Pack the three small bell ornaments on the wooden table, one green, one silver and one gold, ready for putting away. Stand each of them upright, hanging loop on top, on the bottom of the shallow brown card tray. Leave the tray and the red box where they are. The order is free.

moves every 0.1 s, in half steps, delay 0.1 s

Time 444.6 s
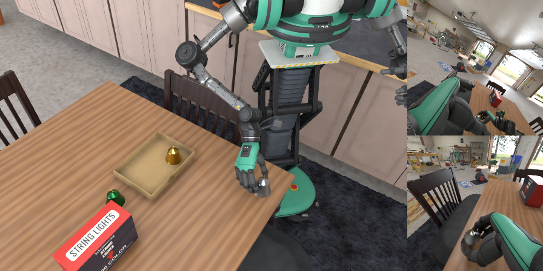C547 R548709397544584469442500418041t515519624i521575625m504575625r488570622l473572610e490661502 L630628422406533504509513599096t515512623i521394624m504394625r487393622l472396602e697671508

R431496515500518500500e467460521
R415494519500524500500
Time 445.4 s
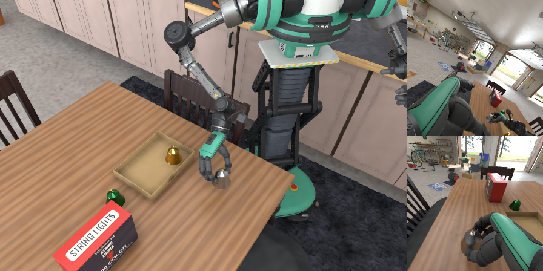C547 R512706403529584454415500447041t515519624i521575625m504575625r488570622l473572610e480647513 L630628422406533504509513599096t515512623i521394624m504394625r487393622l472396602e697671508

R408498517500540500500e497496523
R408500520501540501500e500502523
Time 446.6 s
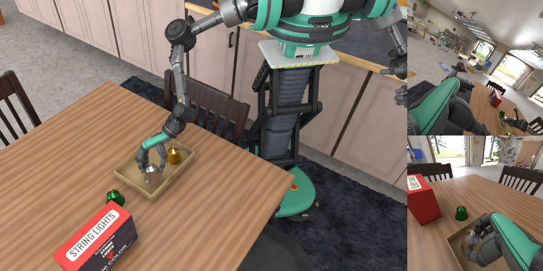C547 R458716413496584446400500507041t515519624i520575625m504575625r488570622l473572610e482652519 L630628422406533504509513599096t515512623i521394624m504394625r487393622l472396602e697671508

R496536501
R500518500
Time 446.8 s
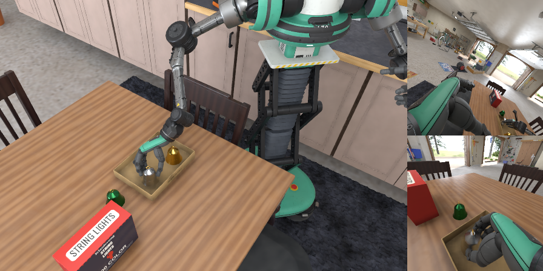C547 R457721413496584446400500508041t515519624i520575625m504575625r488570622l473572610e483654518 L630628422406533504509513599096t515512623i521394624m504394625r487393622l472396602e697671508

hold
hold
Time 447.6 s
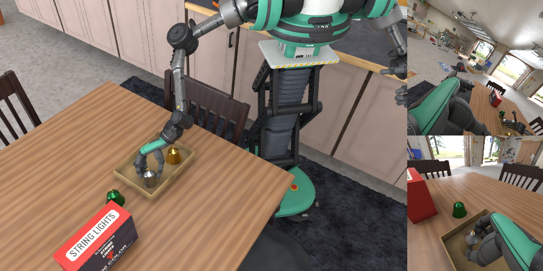C547 R457720413496584446400500508043t515518624i521576625m504576626r488570622l473572610e483654518 L630628422406533504509513599096t515512623i521394624m504394625r487393622l472396602e697671508

R486446497t500498500i500503500m500503500r500503500l500503500
R472432494500502500500t500496500i500503500m500504500r500505500l500505500e480460505
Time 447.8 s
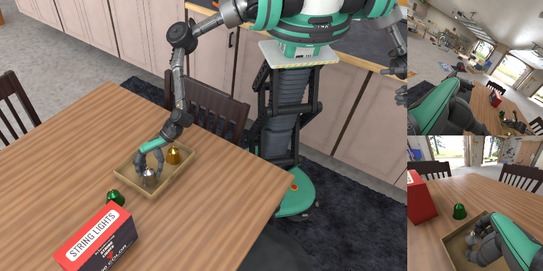C547 R456717413496584445400500508045t515517624i521577625m504577626r488571622l473573610e482652519 L630628422406533504509513599096t515512623i521394624m504394625r487393622l472396602e697671508

R445428489499504501500t500491500i500509500m500508500r500515500l500514500e482460498
R421440482497504500500t500489500i500510500m500510500r500516500l500513500e487470490
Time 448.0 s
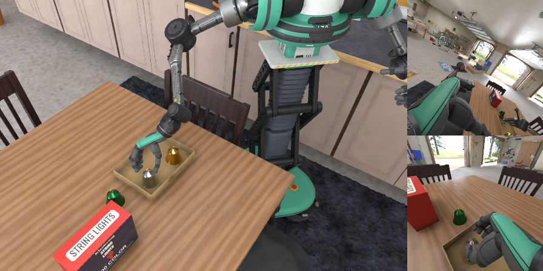C547 R453710413495584445400500509050t515515624i521579625m504580626r488575622l473577610e480648519 L630628422406533504509513599096t515512623i521394624m504394625r487393622l472396602e697671508

R406460478494506500500e490476479
R406482475l500504499e493478467
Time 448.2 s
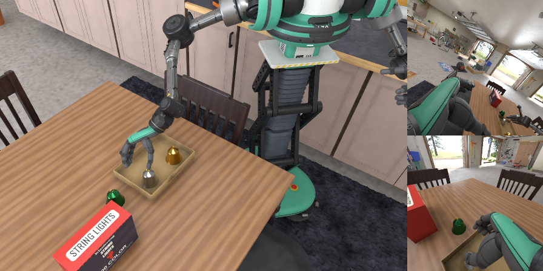C547 R444704411495583444400500510064t515508624i521587625m504587626r488587622l472588610e479646517 L630628422406533504509513599096t515512623i521394624m504394625r487393622l472396602e697671508

R425506475497504500500e498486460
R449516474499504501500e502492459
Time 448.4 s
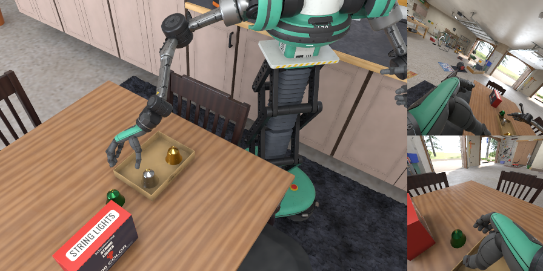C547 R435702408494582443401500511068t515505624i521588625m504589626r488589622l472589609e479644513 L630628422406533504509513599096t515512623i521394624m504394625r487393622l472396602e697671508

R473518481
R492512489
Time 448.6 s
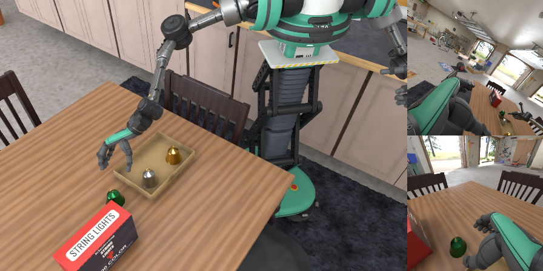C547 R430704405493582443401500513069t515505624i521588625m504589626r488589622l472590609e479644509 L630628422406533504509513599096t515512623i521394624m504394625r487393622l472396602e697671508

R499508496
hold
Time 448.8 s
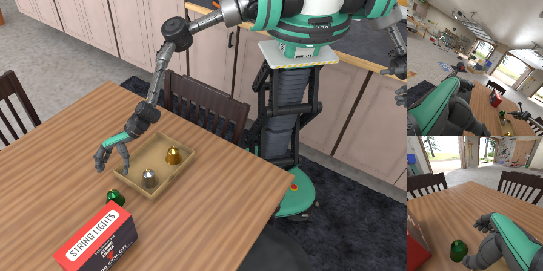C547 R430705405493582443401500513069t515505624i521588625m504589626r488589622l472590609e480645509 L630628422406533504509513599096t515512623i521394624m504394625r487393622l472396602e697671507

hold
hold
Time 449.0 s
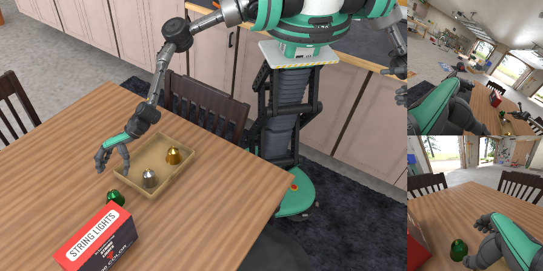C547 R430705405493582443401500513069t515505624i521588625m504589626r488589622l472590609e480645509 L630628422406533504509513599096t515512623i521394624m504394625r487393622l472396602e697671508

R499518490t500504500i500497500m500497500r500498500l500498500
R497534480t500505500i500495500m500495500r500496500l500496500
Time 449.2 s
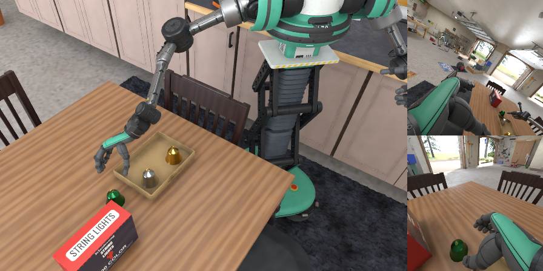C547 R430705405493582443401500513068t515505624i521588625m504589626r488589622l472590609e480646508 L630628422406533504509513599096t515512623i521394624m504394625r487393622l472396602e697671507

R498550469t500501500i501500500m500499500r500495500
R496558462t500505500i500498500m500499500
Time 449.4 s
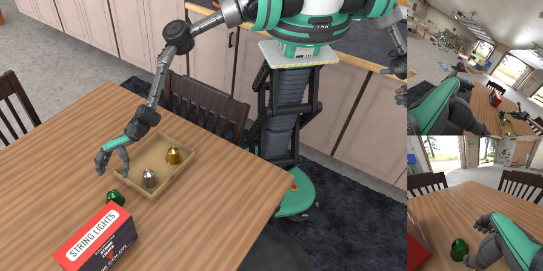C547 R430709403493582443401500513062t515508624i521585625m504585626r488586622l472587609e483650504 L630628422406533504509513599096t515512623i521394624m504394625r487393622l472396602e697671508

R496560459t500502500m500498500 L500502500
R496554462499500501500t500503500m500498500
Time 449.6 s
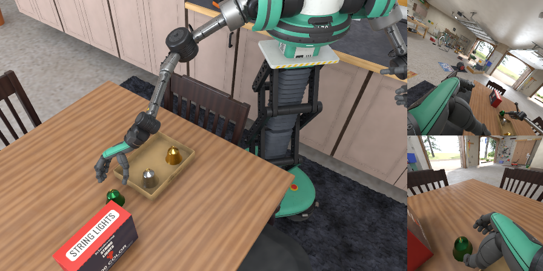C547 R429715399493582443401500513061t515510624i521585625m504586626r488584622l472586609e487655498 L630628422406533504509513599096t515512623i521394624m504394625r487393622l472396602e697671508

R498542472t500499500i500499500
R499530482t500499500
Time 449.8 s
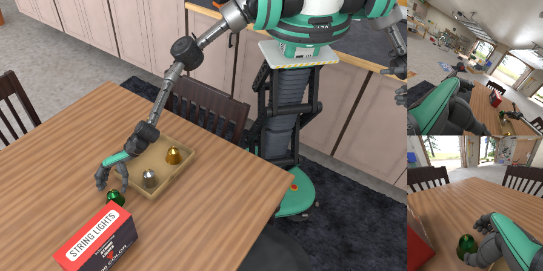C547 R429720395493582443401500513058t515511624i521584625m504584626r488584622l472586609e491658493 L630628422406533504509513599096t515512623i521394624m504394625r487393622l472396602e697671508

R499516490
hold
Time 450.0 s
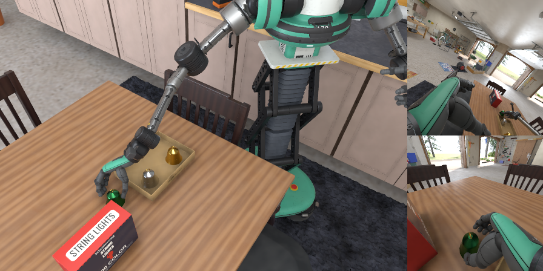C547 R429722393493582443401500513059t515510624i521584625m504584626r488584622l472586609e493658490 L630628422406533504509513599096t515512623i521394624m504394625r487393622l472396602e697671508

hold
R500504500
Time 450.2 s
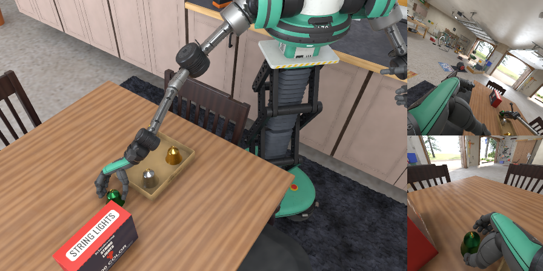C547 R429723393492582443401500513059t515510624i521584625m504584626r488584622l472586609e493658490 L630628422406533504509513599096t515512623i521394624m504394625r487393622l472396602e697671508

hold
Rt500506500i500494500m500494500r500495500l500493500
Rt500511500i500489500m500488500r500489500l500488500
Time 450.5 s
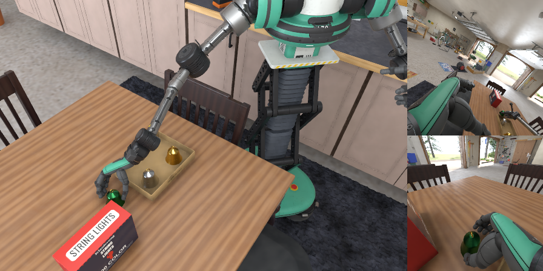C547 R429723393492582443401500513059t515510624i521583625m504584626r488584622l472586609e494659490 L630628422406533504509513599096t515512623i521394624m504394625r487393622l472396602e697671508

Rt500512500i500488500m500488500r500488500l500489500
Rt500503500i500499500m500499500r500494500l500496500
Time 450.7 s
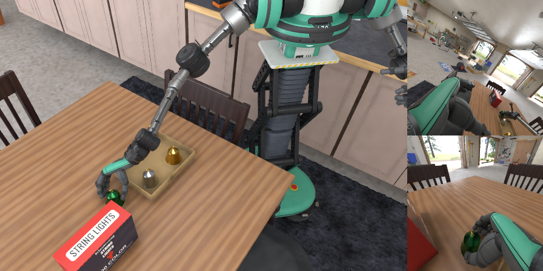C547 R429723393492582443401500513044t515517625i521576625m504576626r488576622l472577609e494659490 L630628422406533504509513599096t515512623i521394624m504394625r487393622l472396602e697671508

Rt500506499i500499500m501500499r500498500l500499500
Rt501511498i500497499m501499498
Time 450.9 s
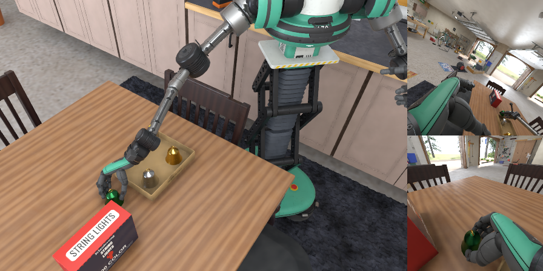C547 R429723393492582443401500513043t515517625i521575626m504576626r488572622l472575609e494659490 L630628422406533504509513599096t515512623i521394624m504394625r487393622l472396602e697671508

Ri500495499m500497499
Rt501510499i500492499m500494499r500497500l500497500
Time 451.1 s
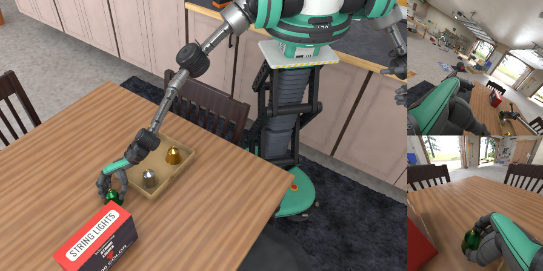C547 R429723393492582443401500513041t515520624i521576625m504577625r488572622l472574609e494659490 L630628422406533504509513599096t515512623i521394624m504394625r487393622l472396602e697671508

R500494500
R501482501t500510498
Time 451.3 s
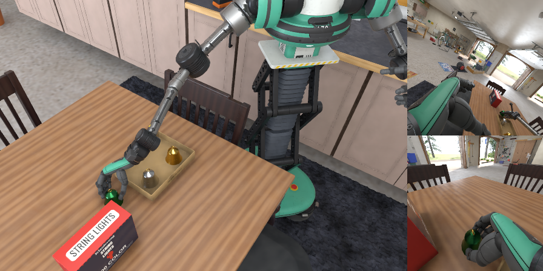C547 R429723393492582443401500513041t515519624i521575625m504576625r488571622l472573609e493658490 L630628422406533504509513599096t515512623i521394624m504394625r487393622l472396602e697671508

R501464507
R505448514t500508498i500496499m500497499
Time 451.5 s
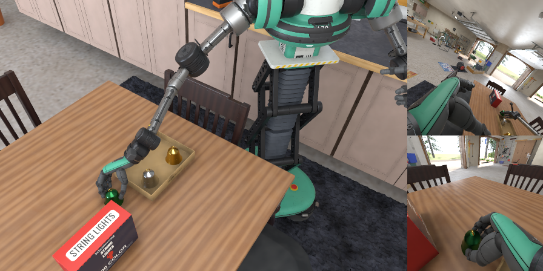C547 R429720393492582443401500513041t515519624i521574625m504575625r488569622l472572609e491657493 L630628422406533504509513599096t515512623i521394624m504394625r487393622l472396602e697671508

R512444524e454458553
R521454530t501509499i500495499m500496499
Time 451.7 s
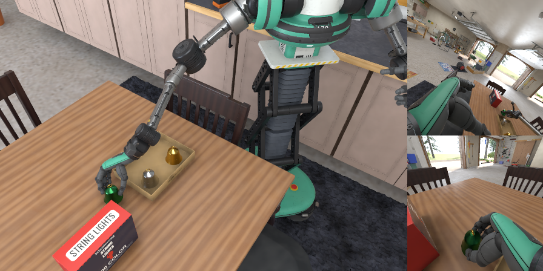C547 R430714395492582443401500513041t515519624i521574625m504575625r488569622l472572609e487654498 L630628422406533504509513599096t515512623i521394624m504394625r487393622l472396602e697671508

R519472526t501511498i499494499
hold
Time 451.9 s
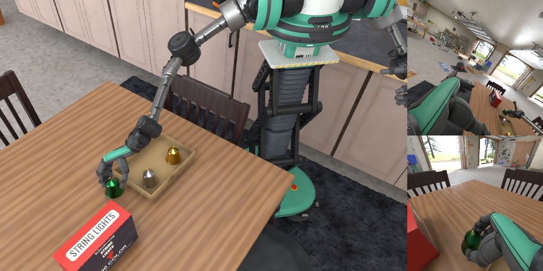C547 R432710398492582443401499513041t515519624i521574625m504575625r488569622l472572609e484650502 L630628422406533504509513599096t515512623i521394624m504394625r487393622l472396602e697671508

R503498503
hold
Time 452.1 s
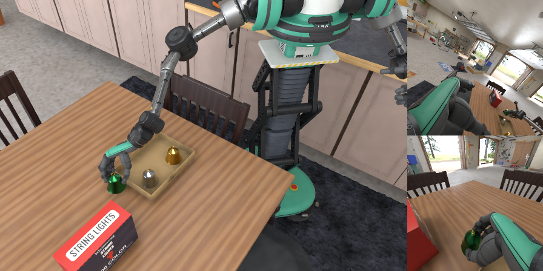C547 R433709399492582443401499513041t515519624i521575625m504575625r488569622l472572609e483650503 L630628423406533504509513599096t515512623i521394624m504394625r487393622l472396602e697671508

R499502499
hold
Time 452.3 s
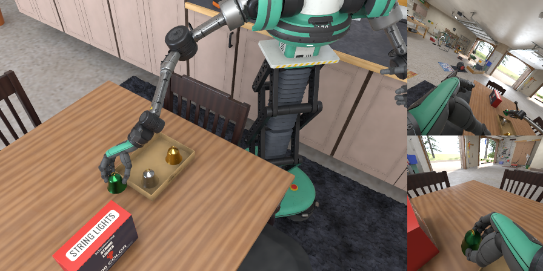C547 R433709399492582443401500513041t515519624i521575625m504575625r488569622l472572609e483650503 L630628422406533504509513599096t515512623i521394624m504394625r487393622l472396602e697671508

hold
R507490510500504500500
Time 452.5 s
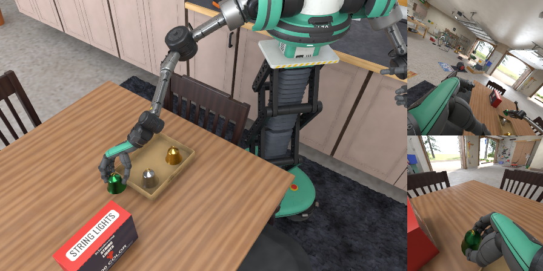C547 R433709399492582443401500513041t515519624i521575625m504575625r488569622l472572609e483650503 L630628422406533504509513599096t515512623i521394624m504394625r487393622l472396602e697671508

R515480521500508500500
R526474539500516500500
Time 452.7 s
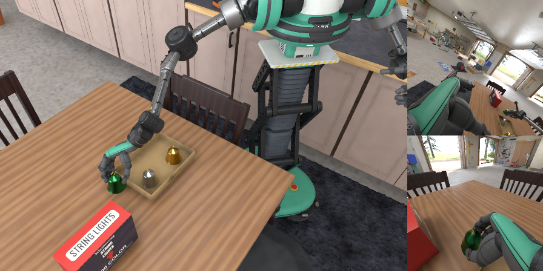C547 R433708400491582443401500515041t515519624i521575625m504575625r488569622l472572609e482648505 L630628422406533504509513599096t515512623i521394624m504394625r487393622l472396602e697671508

R537476553501522499500
R544478563501528499500
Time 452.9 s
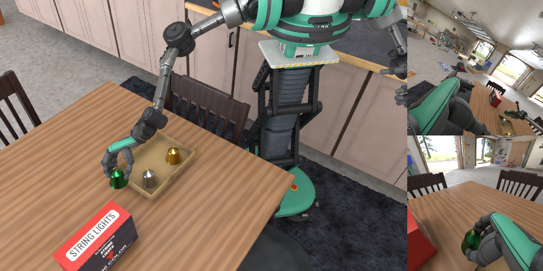C547 R436705404488581443402500521041t515519624i521575625m504575625r488569622l472572609e480645509 L630628422406533504509513599096t515512623i521394624m504394625r487393622l472396602e697671508

R549482567500534500500
R551490570500538500500
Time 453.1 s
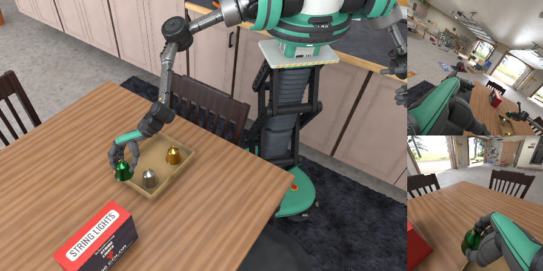C547 R441702411483582445405500530041t515519624i521575625m504575625r488569622l472572609e479645513 L630628422406533504509513599096t515512623i521394624m504394625r487393622l472396602e697671508

R551498570500538500500e502514528
R550514571501538499500e505516520
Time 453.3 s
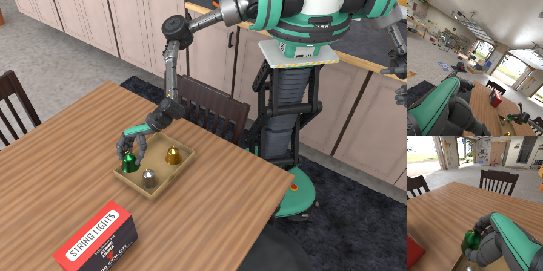C547 R446701418476581447409500543041t515519624i521575625m504575625r488569622l472572609e480647516 L630628422406533504509513599096t515512623i521394624m504394625r487393622l472396602e697671508

R549532570501538501500e511528517
R542556560501532501500e527554513
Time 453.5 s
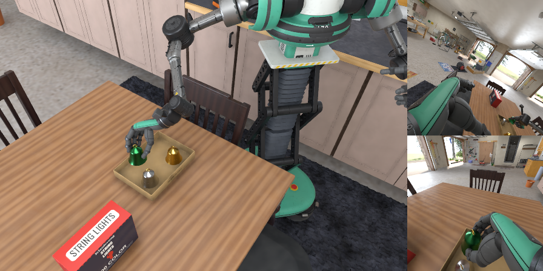C547 R450703425469582451416500554041t515519624i521575625m504575625r488569622l472572609e481649518 L630628422406533504509513599096t515512623i521394624m504394625r487393622l472396602e697671508

R532572544500526500500e538572510
R519574526501516499500e542568509
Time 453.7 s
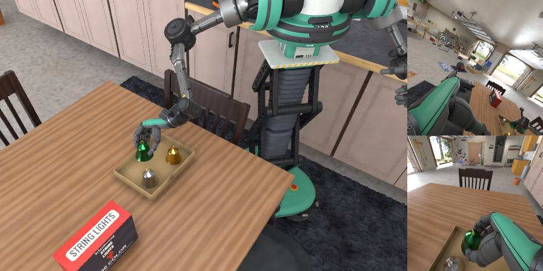C547 R454708431464581455422500562041t515519624i521575625m504575625r488569622l472572609e484656519 L630628422406533504509513599096t515512623i521394624m504394625r487393622l472396602e697671508

R511568514e538556505
R506552506e530538505
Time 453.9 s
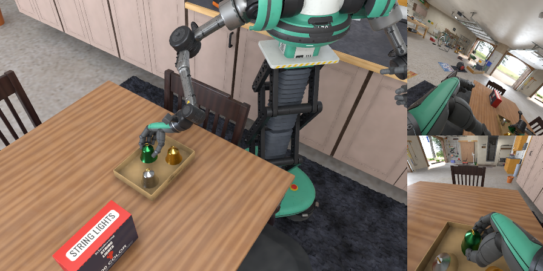C547 R455715434462582457425500566041t515519624i521575625m504575625r488569622l472572609e489662520 L630628422406533504509513599096t515512623i521394624m504394625r487393622l472396602e697671508

R504540501e521526505
Re510512502
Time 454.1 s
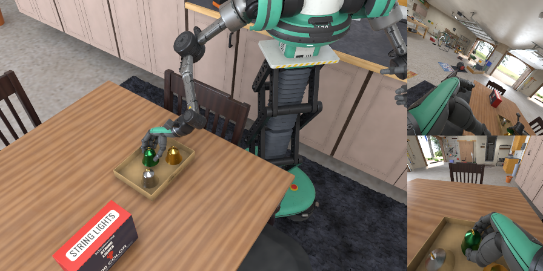C547 R456720434462582457425500566041t515519624i521575625m504575625r488569622l472572609e491666520 L630628422406533504509513599096t515512623i521394624m504394625r487393622l472396602e697671508

R500508500
hold
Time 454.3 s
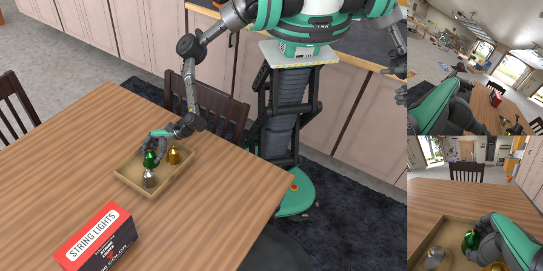C547 R456722434462582457425500566041t515519624i521575625m504575625r488569622l472572609e492666520 L630628422406533504509513599096t515512623i521394624m504394625r487393622l472396602e697671508

hold
R500502500t500508499i500495499m500497499
R500496500t500503500i500498500m500499500
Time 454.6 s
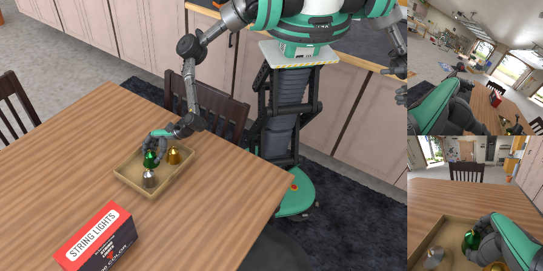C547 R456722434462582457425500566041t515519624i521575625m504575625r488569622l472572609e491666520 L630628422406533504509513599096t515512623i521394624m504394625r487393622l472396602e697671508

R500484500t500499500i500501500m500501500r500501500l500501500
R500468500t500499500i500502500r500502500l500502500
